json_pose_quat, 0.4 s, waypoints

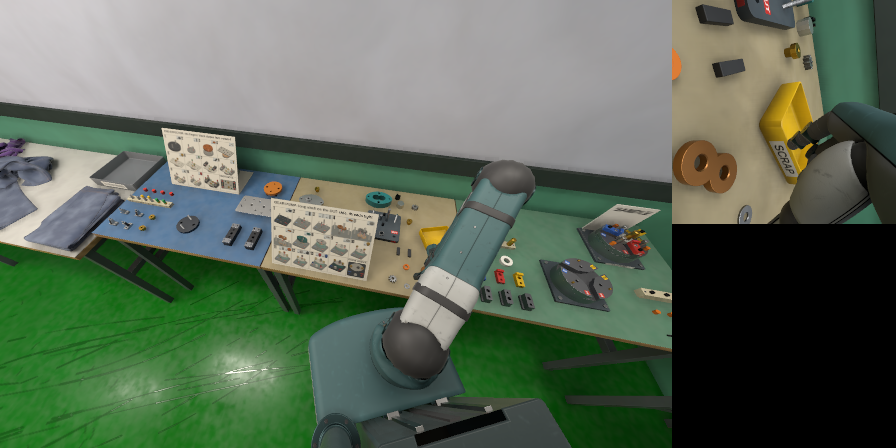R 359 -350 60, -11 -54 -84, 98 -20 0, 72, tips 15 -12 123, 16 105 124, 6 43 74. Base. Camera 12 158 900, 59 -12 -80, -20 -98 0
{"arm": {"position": [0.359, -0.350, 0.060], "rotation": [0.180, 0.743, 0.606, -0.221], "gripper": 0.072, "thumb": [0.015, -0.012, 0.123], "index": [0.016, 0.105, 0.124], "middle": [0.006, 0.043, 0.074]}, "base": [0.000, 0.000, 0.000]}

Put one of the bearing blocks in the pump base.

{"arm": {"position": [0.360, -0.351, 0.060], "index": [0.016, 0.105, 0.123]}, "base": [-0.032, -0.002, 0.100]}
